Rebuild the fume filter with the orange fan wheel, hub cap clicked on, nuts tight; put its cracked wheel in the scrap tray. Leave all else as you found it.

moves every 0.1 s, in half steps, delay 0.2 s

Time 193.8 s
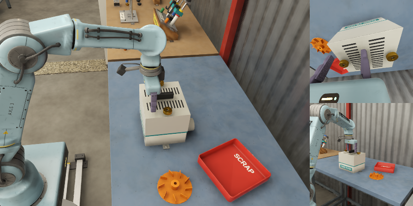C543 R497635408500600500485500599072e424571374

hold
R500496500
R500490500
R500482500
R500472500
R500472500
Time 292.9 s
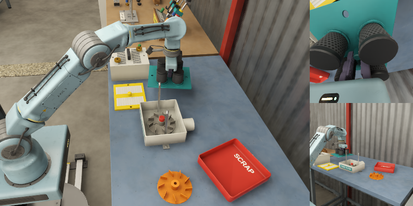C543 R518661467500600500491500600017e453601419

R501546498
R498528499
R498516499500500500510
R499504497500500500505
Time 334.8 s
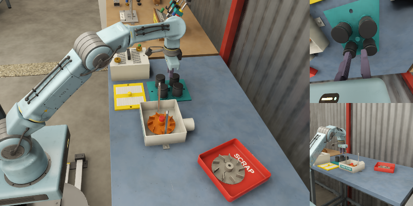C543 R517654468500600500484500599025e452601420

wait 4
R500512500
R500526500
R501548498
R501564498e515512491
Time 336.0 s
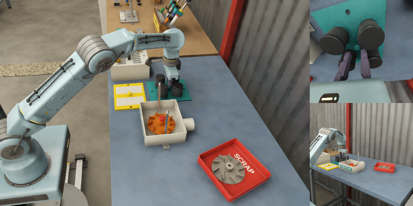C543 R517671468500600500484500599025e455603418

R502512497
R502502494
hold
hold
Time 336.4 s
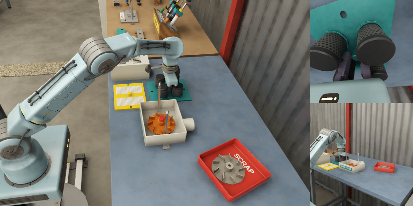C543 R518674467500600500484500599025e456604418

R500500500500500500475
hold
R501500498
hold
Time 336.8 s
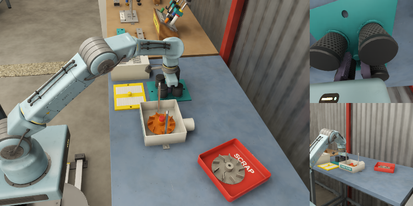C543 R518674467500600500484500599018e456604418

hold
hold
hold
hold
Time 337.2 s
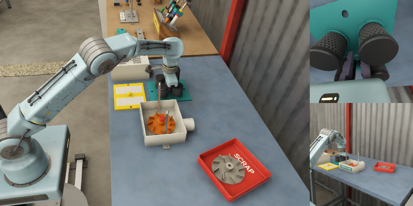C543 R518674467500600500484500599017e456604418

R500488500
R500474500
R498450499
R498426499500504500500
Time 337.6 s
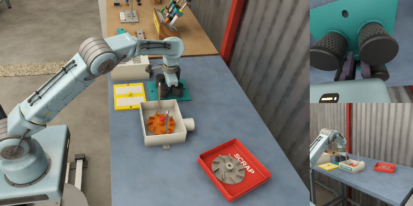C543 R518672467500600500484500599017e455603418

R500408496500518500500
R503400492500536500500
R502400482499552502500
R500402471499562502500
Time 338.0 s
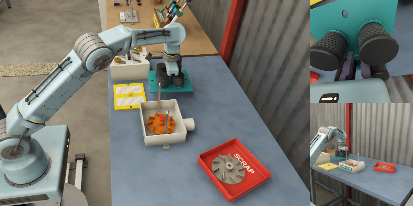C543 R518651465500600500504500600017e452600418

R497408457500566500500
R495418442500566500500
R494434425500566500500
R490454412500566500500
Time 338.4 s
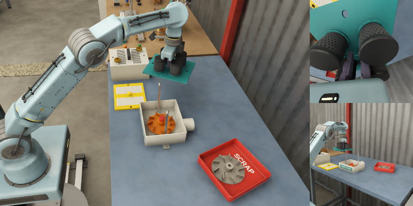C543 R517632454500600500552500585017e448594416

R487472403499566502500
R485486398499566502500
R486496396499566502500
R485500398500562500500
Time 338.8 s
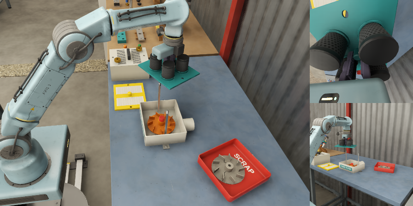C543 R515627435500600500584500554017e440584405

R485506405500550500500
R486508419499532502500
R492514450499516502500
R496516473
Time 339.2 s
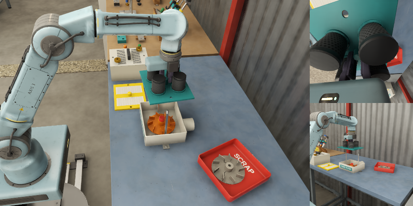C543 R511629415500600501598500519017e432577397

R497508491
R499500497
hold
hold
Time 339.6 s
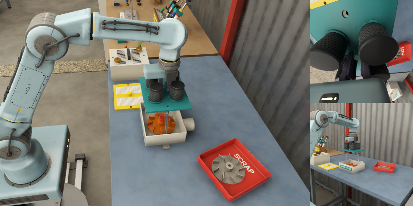C543 R511631411500600501599500517017e431576396

R497506501500502500500
R497516501
R500522500
R500522500
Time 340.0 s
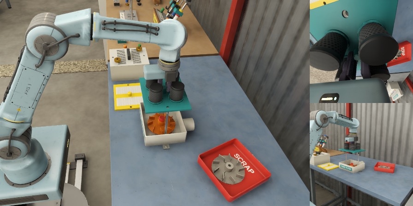C543 R511634412500600500599500516017e431576396

R500520500e503500495
R498518499e503500495
R500510500e501500498
hold
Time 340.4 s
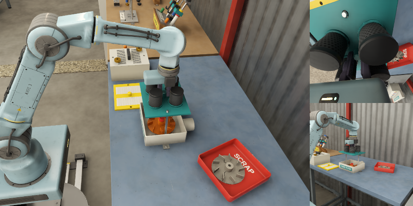C543 R511639411500600501599500516017e432576395

hold
R498496499
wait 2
R500510500
R500526500
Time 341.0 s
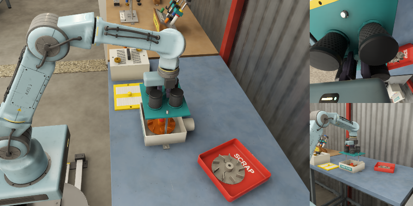C543 R511639412500600500599500516017e432576395

R500540500
R500550500
R500554500
R500554500
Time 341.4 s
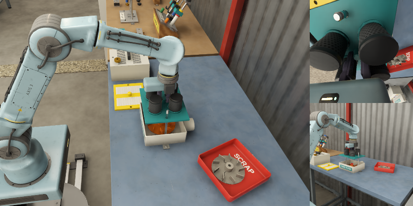C543 R511648412500600500599500516017e434577396

R498546499
R500536500
R500524500
R500516500
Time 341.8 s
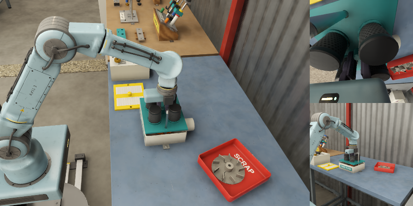C543 R511659411500600500599500516017e436579396

hold
R498502499
hold
hold
R500504500499500502510
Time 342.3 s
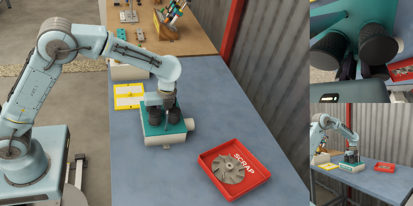C543 R511660411500600500599500516017e437579397

R500504500499500502505
hold
R500500500500500500500
R502494501500500500503
R504480500
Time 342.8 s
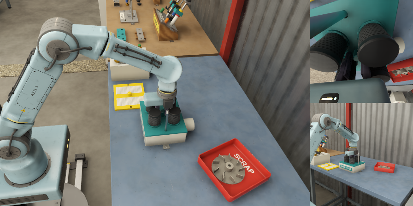C543 R511661411500600500599500516022e437580397

R504460500
R503438499
R501420503500498500500
R498410503
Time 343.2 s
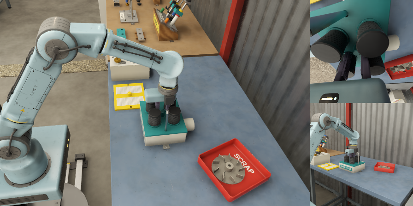C543 R512653411500600500599500516025e435579396

R491416513500490500500
R479434529500478500500
R462458552500462500505
R448480569500446500500
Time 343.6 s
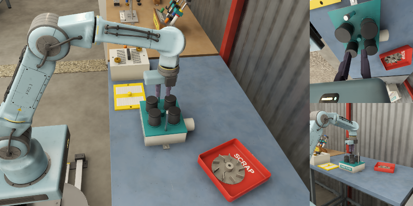C543 R509635415500600500597500524025e431576396

R439502580500436500500
R437516583500432500500
R435526582500432500500
R436534580500432500500
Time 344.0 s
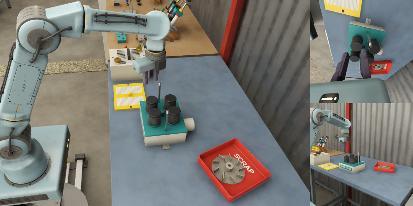C543 R497634431500600500576500565030e423572399

R438542574500430500500
R441550569502432501500
R445562562502432501500
R452574552500432500500
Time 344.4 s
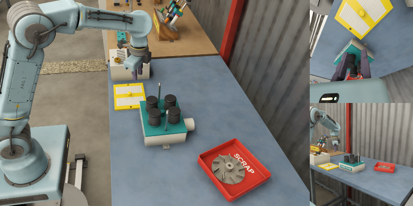C543 R482645450500600500526500597030e420572402

R463578538500442500500
R475578524500460500500e525514509
R487564513500476500500
R495542504502490501500
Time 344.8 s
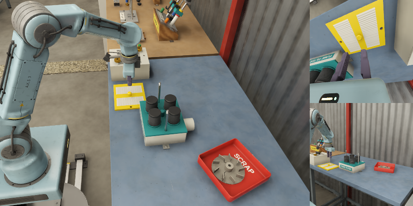C543 R474662458500600499487501599030e423574405

R497524501
R501508498500500500500
hold
hold
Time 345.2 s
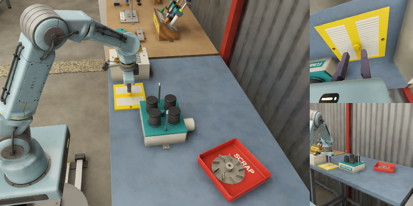C543 R474667458499600500484500599030e426575406

hold
R500500500
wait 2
R500510500
R500520500
R500528500
R500532500
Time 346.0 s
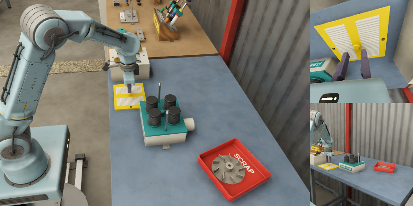C543 R474669458499600500484500599030e427576407

R500528500
R501520498
R500510496
R500502493
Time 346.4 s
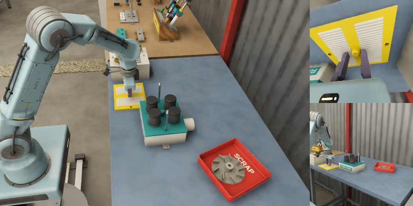C543 R474674458499600500484500599030e429578408

R500498493
hold
hold
R500500500500500500470
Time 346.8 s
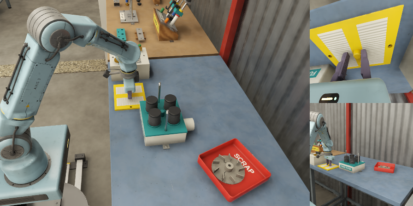C543 R474675457500600500484500599030e429577408

hold
hold
hold
hold
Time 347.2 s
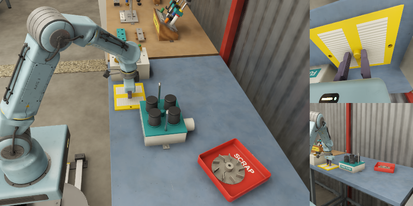C543 R474675457500600500484500599017e429577408

hold
hold
hold
R500490500
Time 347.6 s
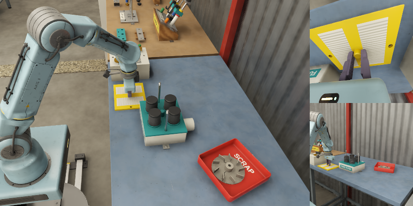C543 R474675457500600500484500599016e429577408

R500474500
R500448500
R500428500
R501410498
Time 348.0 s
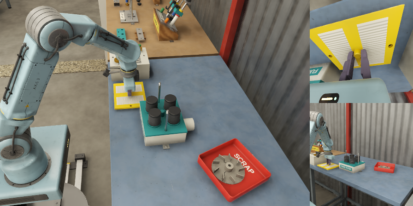C543 R474671457500600500484500599016e426576406

R505400496
R509394489
R515398481
R525406469
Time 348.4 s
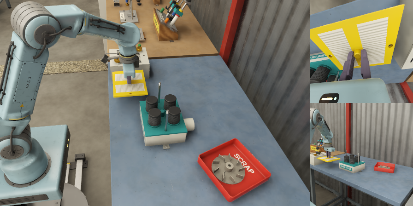C543 R475650456500600500484500599016e419571402

R535414456
R547432442
R556452429
R563476422
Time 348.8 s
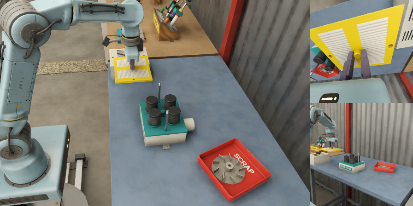C543 R481630448500600500484500599016e418570398

R565494418
R568506418
R565510418
R561516425
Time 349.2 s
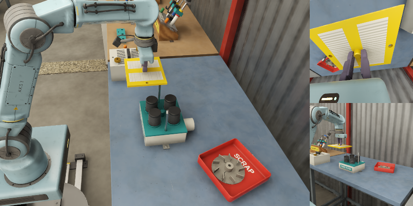C543 R495626430499600500484500599016e423572393

R551520436
R532522459
R517520478
R505512492
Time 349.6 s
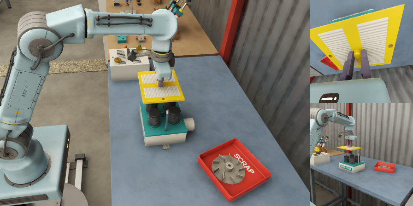C543 R507630414499600500484500599016e430575390

hold
hold
hold
hold
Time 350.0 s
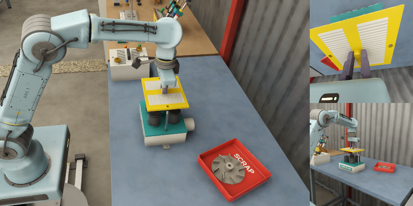C543 R508632413500600500484500599016e431575389

R501508503
R501516503501500498500
R500524500
R500524500
R500524500
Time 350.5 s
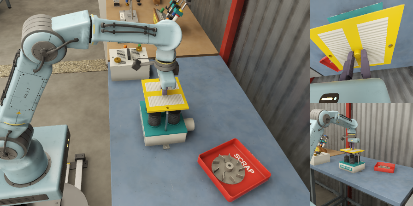C543 R508635414500600500484500599016e431575389

R500520500
hold
R500510500
hold
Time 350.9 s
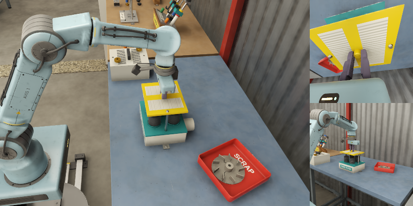C543 R508638414501600500484500599016e431575389

hold
R502506501
R503502502
R502502504
R500502504500498500500
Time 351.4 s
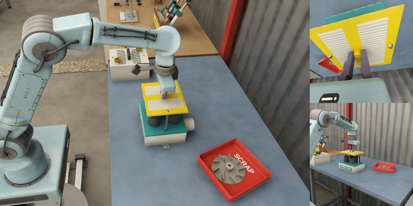C543 R508638414500600500484500599016e432576389

R495502504500500500500
R493502503
R496502500
R498502496500498500500
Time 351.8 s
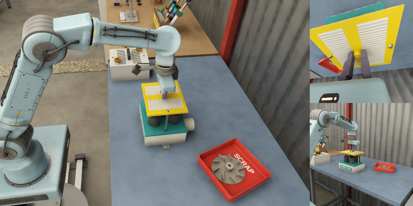C543 R508638414501600500484500599016e431575389

R500502496
R504502498501500503500
R504502500
R504500505
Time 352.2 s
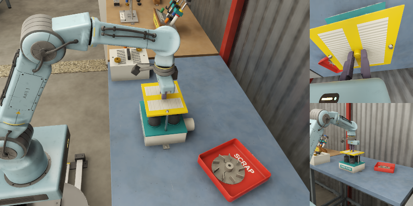C543 R508638413500600501484499599016e431575389

R500498504
R499500502
R497504501
R497506501
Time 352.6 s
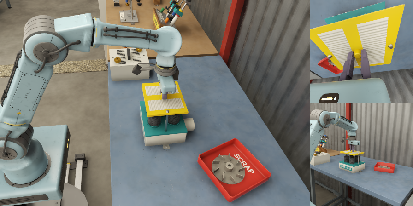C543 R508638414500600500484500599016e432576389

hold
hold
hold
R502510501
R502518501
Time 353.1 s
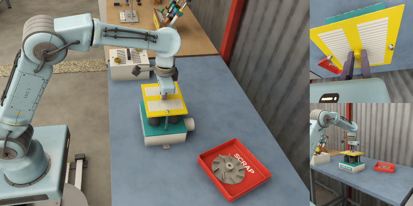C543 R508639414500600500484500599016e432575389

R500524500
R498524499
R500522500
R500516500
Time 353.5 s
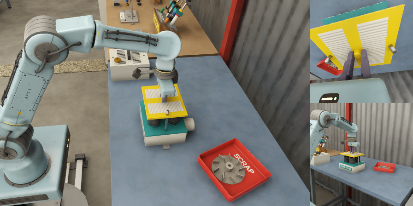C543 R508643414500600500484500599016e432576389

R500508500
hold
hold
R500504500500500500510
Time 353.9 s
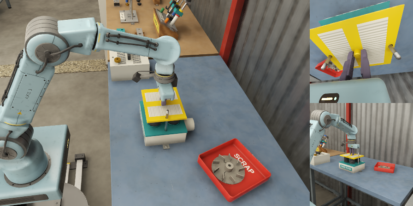C543 R508646414500600500484500599016e433576389

R500504500500500500509
hold
hold
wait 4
R501492503500500500504
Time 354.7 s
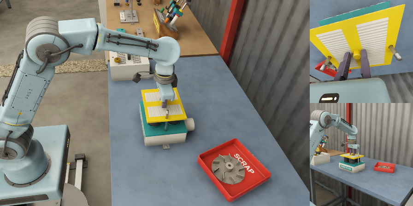C543 R508646414500600500484500599026e433576389

R500478507
R499462509
R498444506
R493444515500496500500
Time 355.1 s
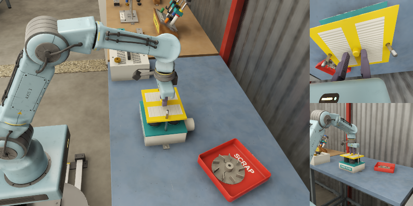C543 R508641415500600500484500599030e432576390

R484456535500492500500
R473474561500482500497
R462488580500468500500
R456500590500456500500
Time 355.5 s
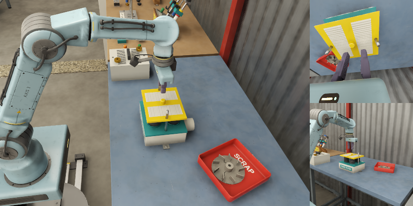C543 R504631425500600500474500596027e429575392

R456508593500448500500
R454512594500444500500
R454514594500444500500
R455514592500444500500
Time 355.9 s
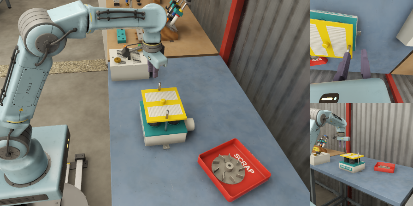C543 R495633443500600500442500582027e427574398

R457514592500444500500
R457514592500444500500e514516530
R457514592502446501500
R458514590503446499500
